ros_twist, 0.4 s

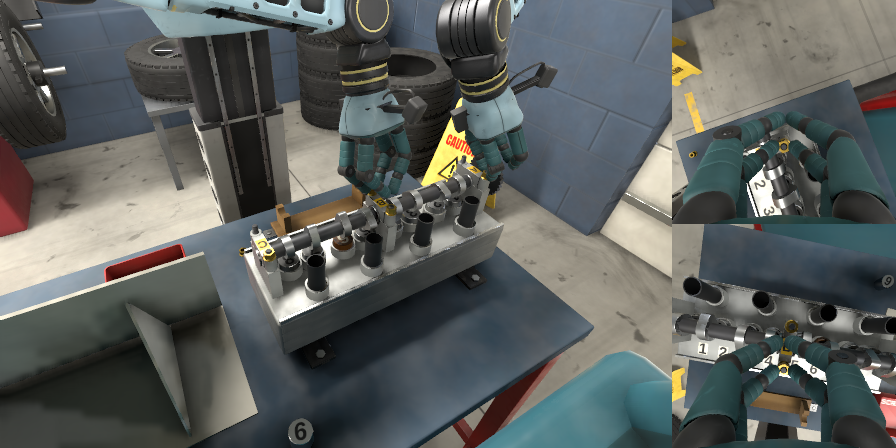R 440 69 194, 28 5 -96, 21 -98 1, 0, tips 19 -8 130, 19 8 129, -19 12 130, -19 -13 130. L 480 263 194, 14 40 -91, 94 -34 -1, 0, tips 19 9 130, 19 -6 128, -19 -13 131, -19 13 131. Base. Camera 800 -191 509, -66 35 -66, 47 89 0

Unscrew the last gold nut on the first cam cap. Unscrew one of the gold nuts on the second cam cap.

right_twist: {linear: {x: -0.024, y: 0.022, z: 0.000}, angular: {x: 0.01, y: 0.00, z: 2.11}}
right_gripper: {position: 0.000}
right_thumb: {thumb_x: 0.000, thumb_y: 0.006, thumb_z: -0.003}
right_index: {index_x: 0.000, index_y: -0.009, index_z: -0.003}
right_middle: {middle_x: 0.000, middle_y: -0.008, middle_z: -0.002}
right_ring: {ring_x: 0.000, ring_y: 0.009, ring_z: -0.002}
left_twist: {linear: {x: -0.025, y: -0.009, z: 0.001}, angular: {x: 0.14, y: 0.02, z: 2.01}}
left_gripper: {position: 0.000}
left_thumb: {thumb_x: 0.000, thumb_y: -0.031, thumb_z: -0.016}
left_index: {index_x: 0.000, index_y: 0.046, index_z: -0.025}
left_middle: {middle_x: 0.000, middle_y: 0.044, middle_z: -0.024}
left_ring: {ring_x: 0.000, ring_y: -0.045, ring_z: -0.023}
cmd_vel: {linear: {x: 0.000, y: 0.000}, angular: {z: 0.000}}
